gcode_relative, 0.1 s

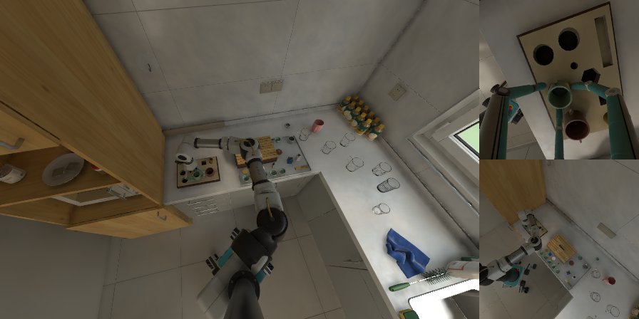R 603 -189 57, 0 0 -100, 13 -99 0, 62, tips 0 -37 200, 32 19 199, -33 19 199. Base. Head -46 59. Camera 52 -57 1074, 36 -37 -86, -72 -70 0

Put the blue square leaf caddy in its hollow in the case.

G91 G1 X-2.1 Y-2.2 Z13.4 A0.0 B0.0 C0.0 S62.6
